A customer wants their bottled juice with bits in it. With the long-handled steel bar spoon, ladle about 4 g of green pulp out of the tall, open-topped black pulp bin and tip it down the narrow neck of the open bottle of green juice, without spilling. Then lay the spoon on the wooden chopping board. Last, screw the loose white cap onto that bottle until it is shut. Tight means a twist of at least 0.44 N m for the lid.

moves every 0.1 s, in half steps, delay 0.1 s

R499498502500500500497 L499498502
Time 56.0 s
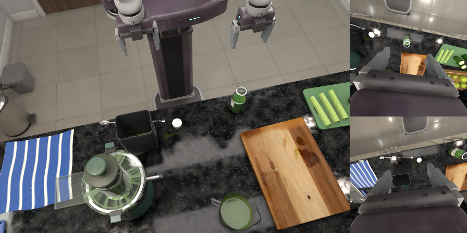C563 R465660392500600500598500521094e444562443 L552667398500600501598500520094e538564451

R496504501500504500500 L505502497498504499500
R488516498500510500489 L514510489494512498495
R479532494500520500500 L527520481491520495500
R470544489500530500482 L537528474489528495497
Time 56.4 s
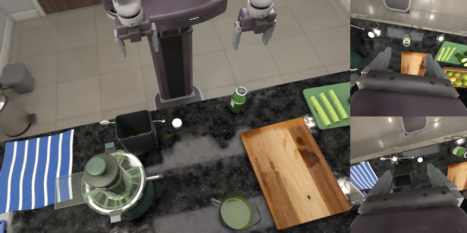C563 R463662391500600501599500516085e444563442 L554668397501600498599500514089e539565450

R464552487500536500500 L545532470488534492500
R462556488500538500492 L547534470484536489496
R462556488498538501500 L547534476485536487500
R462558488498538501493 L547534483488536486496
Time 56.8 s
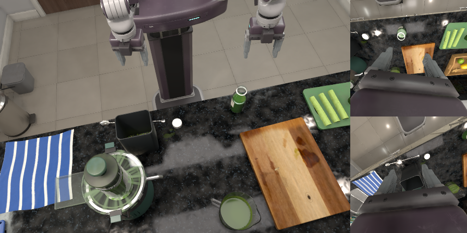C563 R456673388501600501599499490068e445564434 L563676391504599489599495491082e543567444

R462556488498538501500 L545534489488534486500
R460556488500538500492 L547536491488534484495
R462556488500538500500 L547536495489534482500
R462558488499538502493 L546536501491534481496
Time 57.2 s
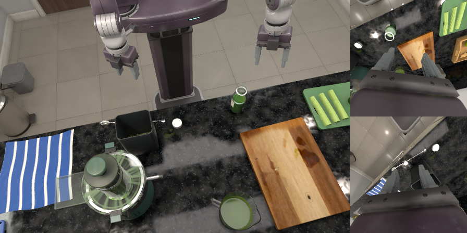C563 R449685385501600501593500463053e444569422 L573683388510597479593484467073e548570439

R462554487498536501500 L542534506492534479500
R464550487498534501500 L539530508494530479500
R467548492498532501492 L536528511496528480495
R471542491498528501500 L530524511495524482500
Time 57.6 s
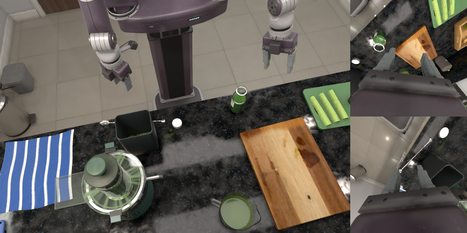C563 R441697382500600501581500441038e441575410 L581691388517594471580470448063e553574435

R475536494500524500500 L527522514497520482500
R475536493500524500494 L523522513496520484495
R469544491500530500500 L510528509493524489500
R466552488499534502500 L491530503487528496497
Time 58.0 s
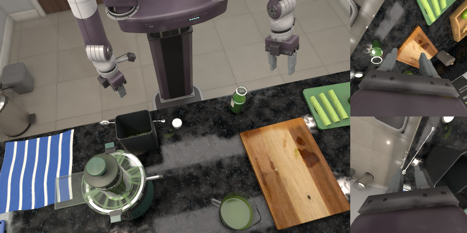C563 R436706380500600501568500427032e437582403 L586696390522591465566460437059e558578433

R464556487498536501500 L466528494483528507500
R462556488498538499500 L447522490480528517496
R462556488498538499500 L433518492482526524500
R462556488499538502497 L427514499483524528497
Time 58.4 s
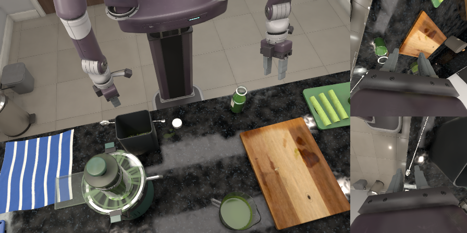C563 R428718376501600500546500411032e431592394 L578702389507587451556456430052e564583431

R462556488499538502500 L424510502484520533500
R462556488500538500500 L422508508486520533497
R462556487498538499500 L421506512490520534500
R464552487498536501500 L421502518492518535500
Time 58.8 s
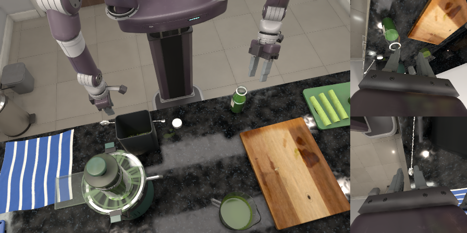C563 R421730373501600501520501402029e424603387 L563704389481580443555460426046e569587428

R471540491498528501500 L425498521492516535500
R483526495499518502500 L425496526493516536500
R492512498 L428494531495518538500
R498502501500502500500 L431494534497518539500
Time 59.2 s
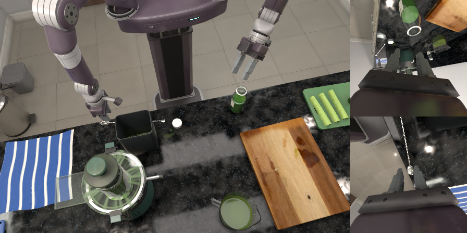C563 R415738371500600500502500400029e419612384 L546704393455569443555471422046e573593426

L435492537499516537500
R501498502 L436492539499516537500
L439492542502516536500
L443496543502516536500
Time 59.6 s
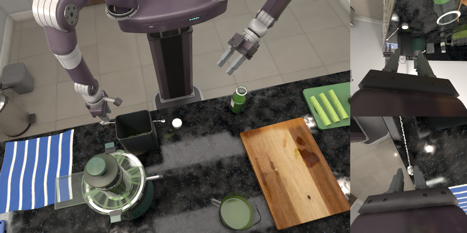C563 R415738371500600500502500400029e418613384 L533702401432553449551484416046e579601424

L447504545504516537500
L453512544503516532500
L469520534503512524500
L484522520502506513500
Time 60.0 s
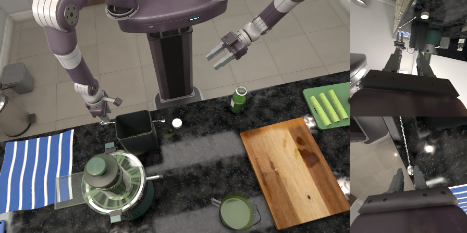C563 R415738371500600500502500400029e419613384 L522703409417536458544497410046e585614421

L493514510
hold
L499500502500500500500
Le476490518
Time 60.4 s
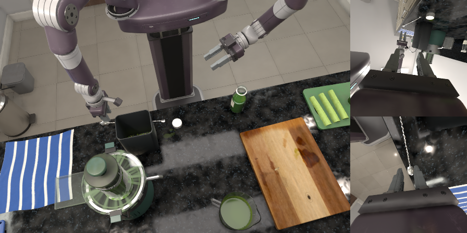C563 R415738371500600500502500400029e419613384 L521706411415533460543500410046e587621420

hold
Le476488518
L499498502
hold
R499496504 L501496504
Le477488520
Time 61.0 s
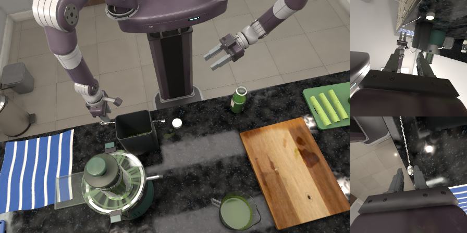C563 R415738371500600500502500400029e419613384 L521706411414533460543500410046e587621420

hold
L499500502
hold
R504506501
R508518502500502500497
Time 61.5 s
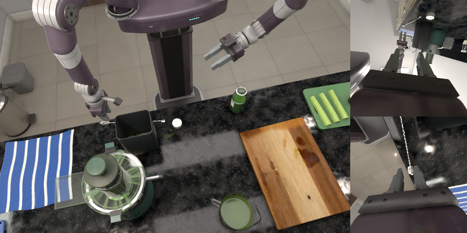C563 R415738371500600500502500400029e418612384 L521706411414533460543500410046e587621420

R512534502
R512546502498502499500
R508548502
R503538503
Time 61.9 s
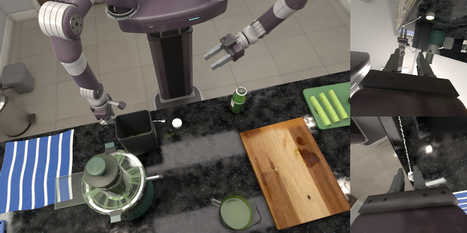C563 R418746371500600500501500400026e420619382 L521706411415533460543500410046e587620420

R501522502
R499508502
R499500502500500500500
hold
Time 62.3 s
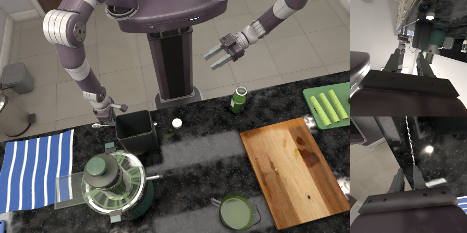C563 R418750371500600500501500400026e420624381 L521706411415533460543500410046e587620420

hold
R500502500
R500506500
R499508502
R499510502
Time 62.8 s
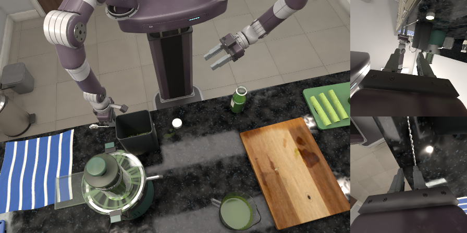C563 R418751371500600500501500400026e420625381 L521706411414533460543500410046e587621420

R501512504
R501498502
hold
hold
